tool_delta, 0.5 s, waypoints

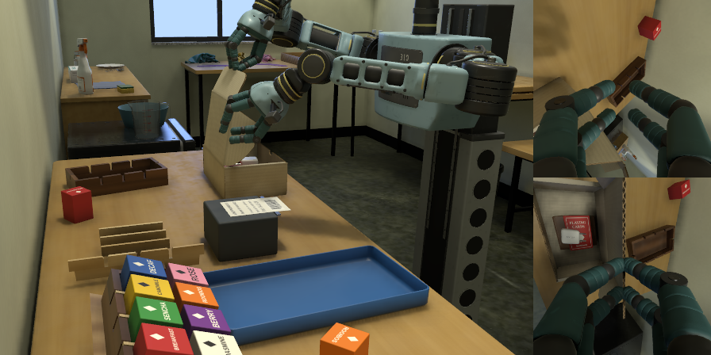R -69 141 1339, -44 88 -15, -83 -47 -29, 0, tips 18 -3 131, 19 7 131, -19 6 131, -19 -4 131. L -71 246 1117, -77 60 20, -63 -74 -21, 14, tips 19 15 131, 19 -15 131, -19 -15 131, -19 15 131. Base. Camera 1234, 0 30 95, 100 -1 0

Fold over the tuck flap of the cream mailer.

R500453550475499500500t500506497i500490496m500491497r500508497 L501501503500500500501t500501500i500500500m500500500r500500500 B500500500
